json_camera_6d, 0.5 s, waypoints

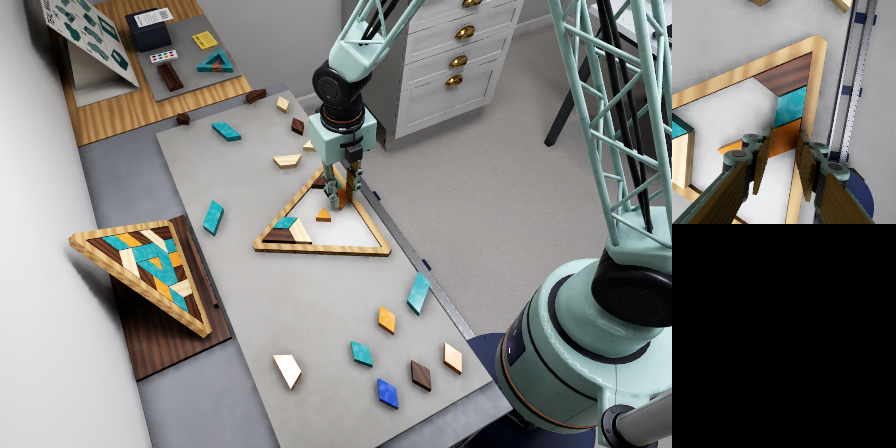R 16 -74 1121, 1 58 81, 89 -38 25, 32. Base. Camera 926, -1 -58 -81
{"arm": {"position": [0.016, -0.074, 1.121], "rotation": [-0.454, -0.722, 0.522, 0.891, -0.377, 0.254], "gripper": 0.032}, "base": [0.000, 0.000, 0.000]}

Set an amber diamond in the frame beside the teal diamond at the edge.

{"arm": {"position": [0.017, -0.075, 1.122], "rotation": [-0.454, -0.723, 0.521, 0.891, -0.377, 0.254], "gripper": 0.047}, "base": [0.000, 0.000, 0.000]}
